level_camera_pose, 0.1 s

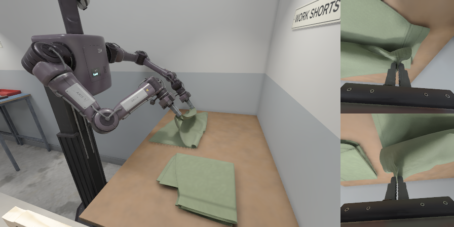R 32 360 803, 61 76 -21, 33 0 95, 3. L 151 461 1149, 56 81 -19, 33 0 95, 6. Base. Camera 538, -2 40 91, 100 4 0
R508590451561576479533500595003 L538615537556581481533500595006 B500500500

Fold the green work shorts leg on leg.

R505592452564573478533500595000 L537615537559578479533500595004
